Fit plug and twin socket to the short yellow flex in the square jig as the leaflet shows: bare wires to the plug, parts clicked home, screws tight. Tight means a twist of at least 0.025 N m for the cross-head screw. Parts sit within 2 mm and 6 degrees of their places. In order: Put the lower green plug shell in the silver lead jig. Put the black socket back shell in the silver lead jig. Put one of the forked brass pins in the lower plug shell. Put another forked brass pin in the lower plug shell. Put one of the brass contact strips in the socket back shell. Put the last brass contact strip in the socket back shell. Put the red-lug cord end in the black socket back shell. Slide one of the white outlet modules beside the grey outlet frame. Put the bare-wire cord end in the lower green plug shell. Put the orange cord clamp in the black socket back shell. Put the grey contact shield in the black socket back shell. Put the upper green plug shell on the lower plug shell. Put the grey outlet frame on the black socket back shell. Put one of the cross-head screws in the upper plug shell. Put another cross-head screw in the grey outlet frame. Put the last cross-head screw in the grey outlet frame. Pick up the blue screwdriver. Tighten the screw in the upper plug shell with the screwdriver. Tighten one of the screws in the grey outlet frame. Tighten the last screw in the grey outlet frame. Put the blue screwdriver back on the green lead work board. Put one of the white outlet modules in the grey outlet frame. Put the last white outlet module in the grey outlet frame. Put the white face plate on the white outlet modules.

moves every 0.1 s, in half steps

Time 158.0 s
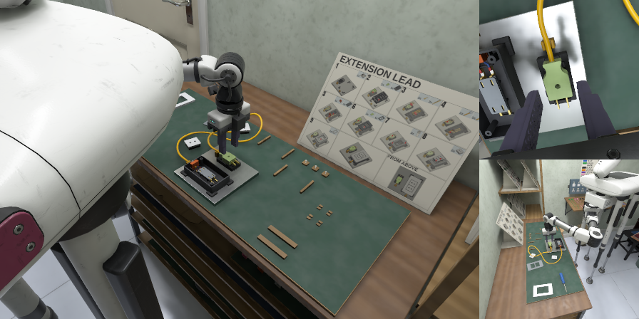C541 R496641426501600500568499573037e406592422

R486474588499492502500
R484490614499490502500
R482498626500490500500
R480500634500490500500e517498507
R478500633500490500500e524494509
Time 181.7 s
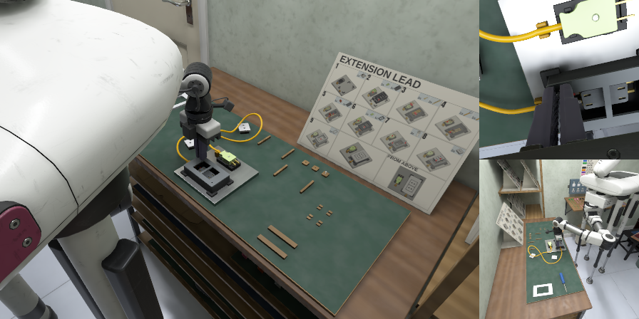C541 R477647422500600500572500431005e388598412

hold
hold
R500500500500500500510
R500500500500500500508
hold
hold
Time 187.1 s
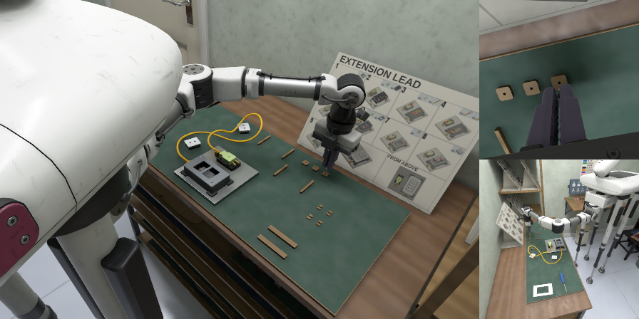C541 R565649419500600500573500432005e475595424

R475442494e477468506
R448456486e454472513
R415474478e423482520
R390490471
R376500467
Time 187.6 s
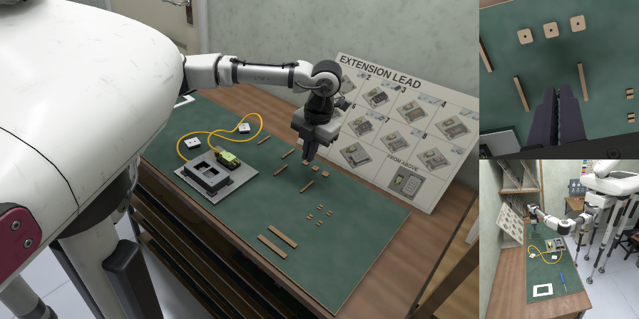C541 R546641414501600501573500432005e460589428

R373502465e388506512
R373502465e384502504
R373502463499502502500e384500496
R373502463e385504488
R373502463e381510480
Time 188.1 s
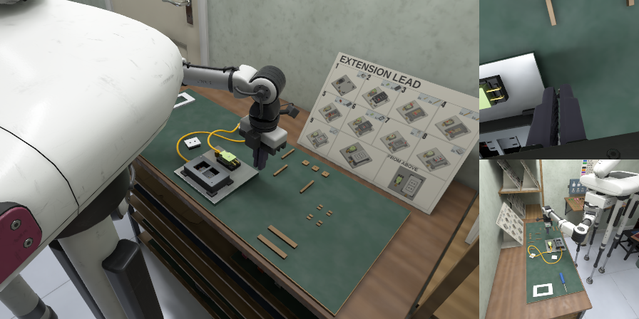C541 R514640405501600501572500431005e430590429

R374502466e383512471
R382502468e386512463
R400504472e399508461
R422506476e419514465
R452512485e451516477
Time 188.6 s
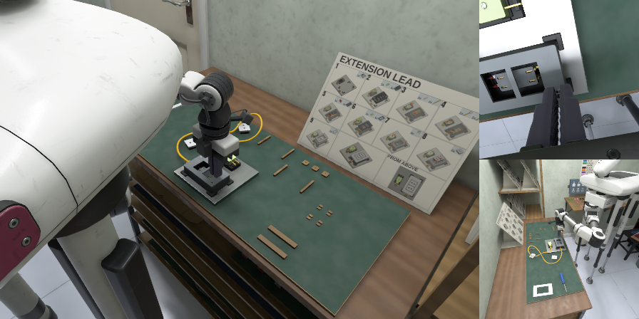C541 R488641398501600501573500431005e403593421

R479520494e478514489
R494516500499500502500
hold
hold
hold
R501508498
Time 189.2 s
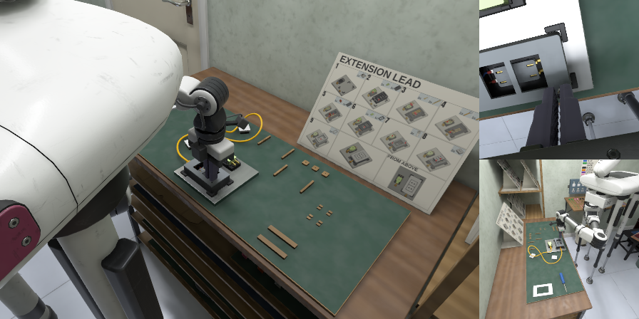C541 R487644397500600500573500431005e400595419

R501512498
R501510498
hold
hold
hold
R500504500
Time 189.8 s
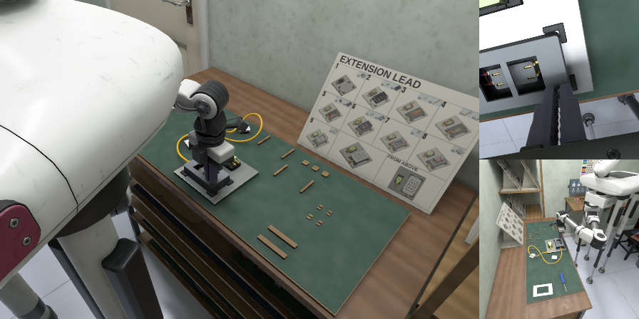C541 R487646397500600500573500431005e400596419

R500506500
hold
hold
hold
R500504500
R500508500
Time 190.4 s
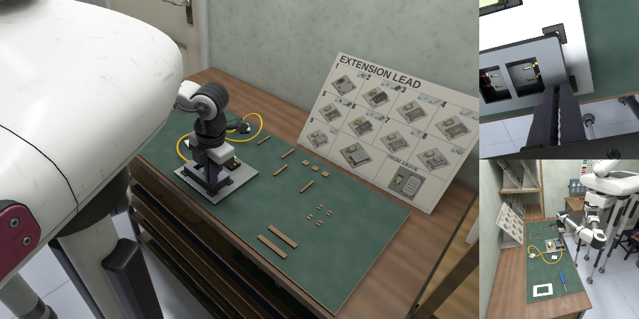C541 R487647397500600500573500431005e400596419

R500508500
hold
hold
R500500500500500500510
R500500500500500500508
hold
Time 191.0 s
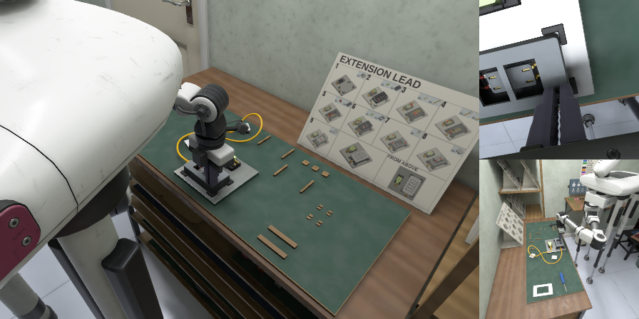C541 R487648397500600500573500431005e400597419

hold
hold
R500500500
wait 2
R500482500
R499464502
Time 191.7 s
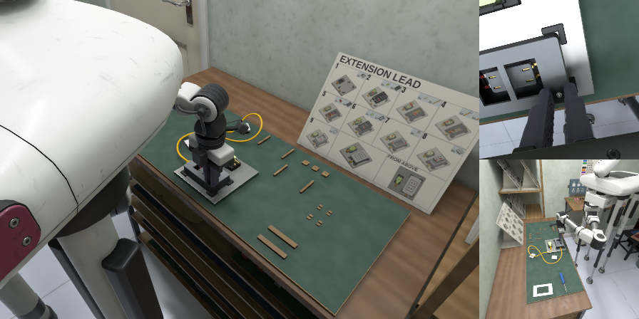C541 R487646397500600500573500431013e400597419

R493454510
R485456521500496500522
R477470533503482497500e465484477
R471486548508466494500e447490467
R453496571515450492500e429500451
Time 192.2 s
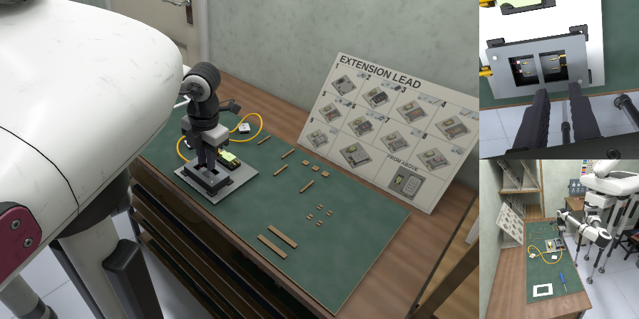C541 R482638404502600503580500440028e393593415

R437500598517438491500e419506438
R426500613521432492500e424506435
R420500618523432494500e441498440
R418498619524430497500
R418496619525430499500
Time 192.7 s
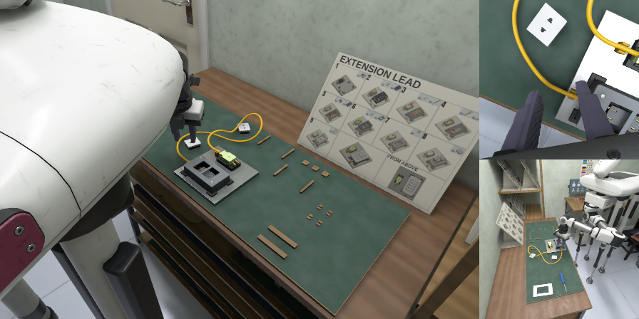C541 R464638432501598522600500495035e376593400

R416496619524430503500
R414498618523430507500
R414496616522430509500e510476509
R418496611522434511500
R430496594519440512500e524470524
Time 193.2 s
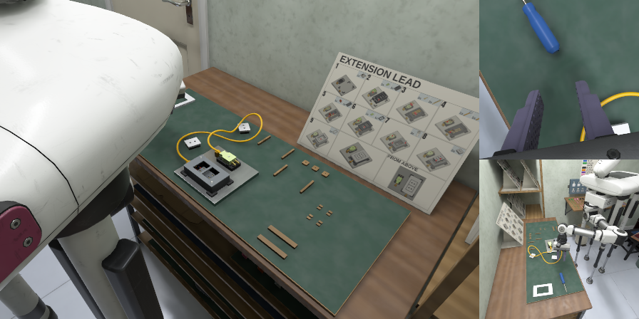C541 R442637462478592534584500554035e376590399

R444500575515448513500e530458526
R461504553512464510500e527460521
R475512534508478507500
R485532521503490503500
R492548514
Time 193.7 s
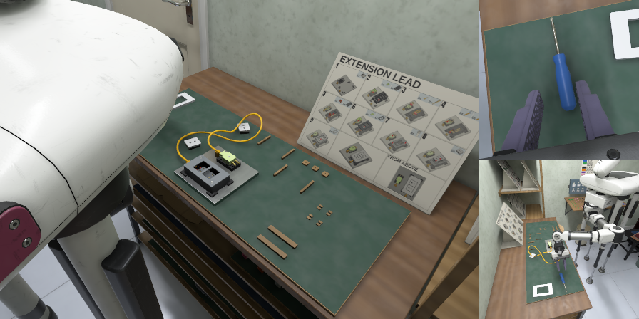C541 R432640475462587532565500576035e381585404

R495548509
R499536504
R502520501
hold
hold
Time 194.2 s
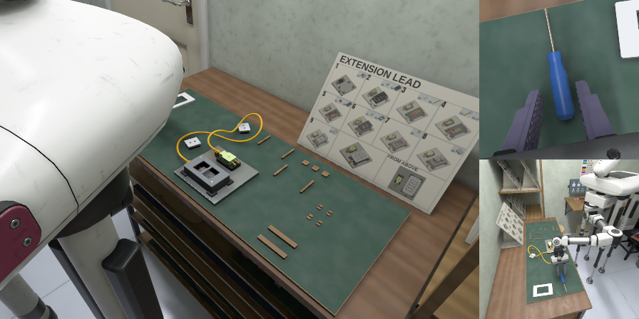C541 R431648476462587532565500576035e381589405

hold
R509510492500500500497
R517520486
R517532484502500501500
R514536488
R508534494
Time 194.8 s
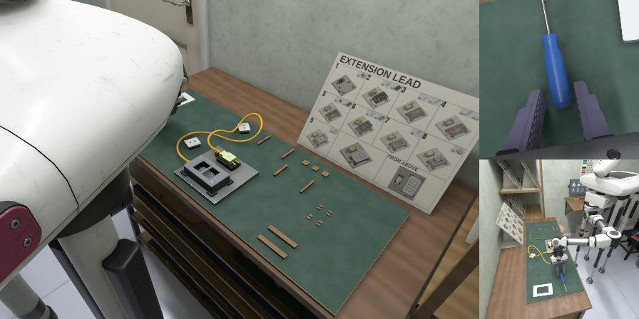C541 R434654473462586533565500576032e381592406

R502526499
R500516500
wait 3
R500500500500500500497
R500500500500500500496
hold
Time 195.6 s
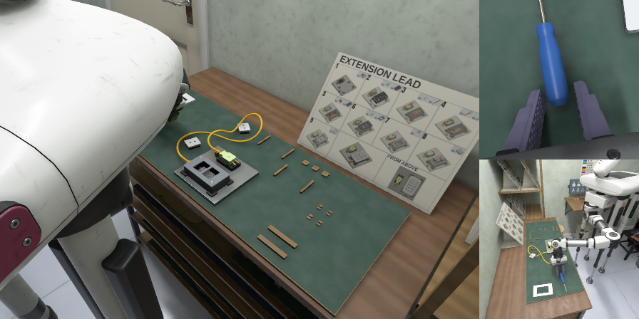C541 R435657473462586533565500576032e382594406

hold
R500500500500500500497
hold
R500500500500500500497
hold
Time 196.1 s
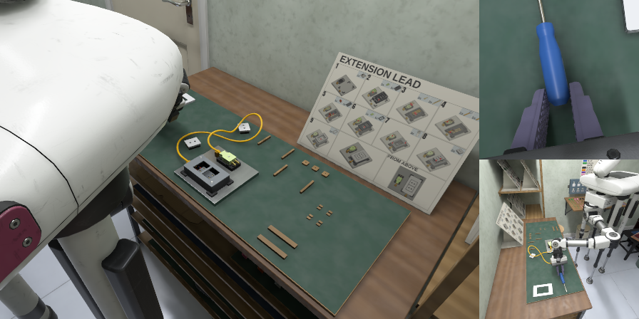C541 R435657473462586533565500576023e382594406

hold
R500500500500500500497
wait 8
R503484497489500488500e495490494
R506466494478500475500
R509448490469500463500
R514440490463500457500
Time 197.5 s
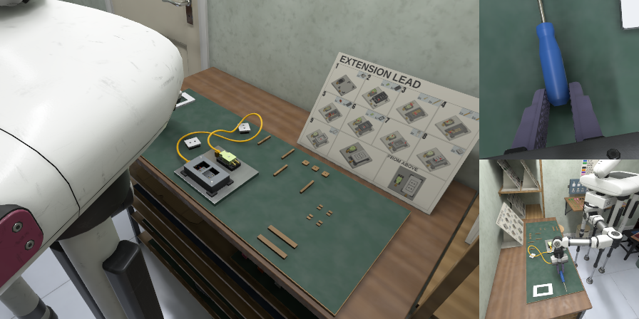C541 R436651472475595521565500576022e380593404

R519432487455500449500
R520428483452500444500
R518436482456500447500
R517448486462500455500
R513464491471500466500
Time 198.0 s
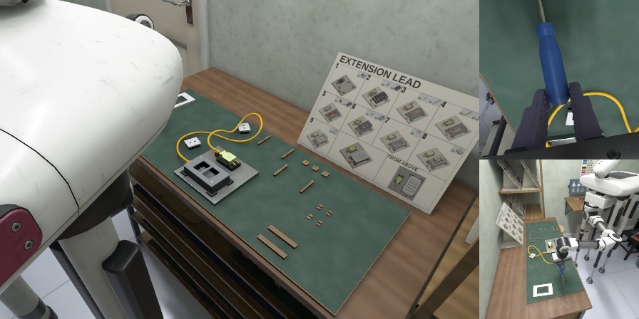C541 R440635468520597483565500576022e380598405

R508474494477500474500
R498474499469500465500
R492468506458500452500
R483472516458500447500
R482480519463500455500e523452522
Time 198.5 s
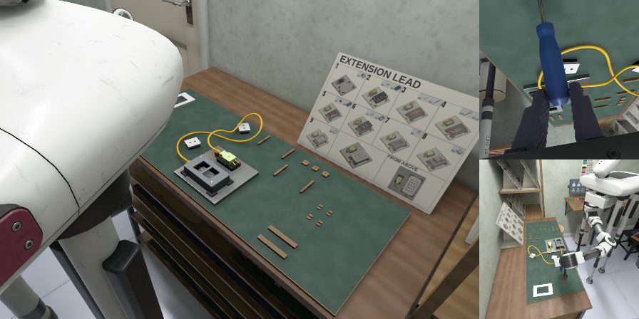C541 R439627469551574457565500576022e387605410

R485496514477500474500e513442512
R487504509
R498514501499500498500
hold
hold
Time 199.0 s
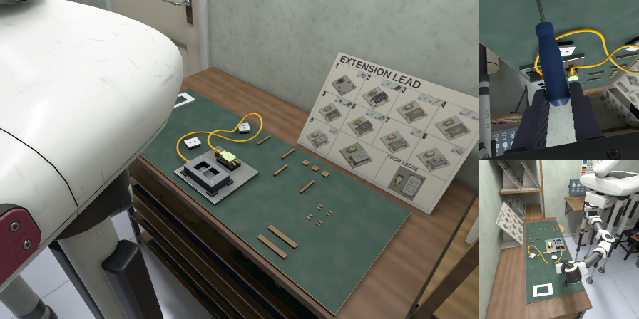C541 R437627471560562449565499576022e389598412

hold
R491508508503500505500
R483506516505500510500
R480508519510498516500
R483508516518498522508
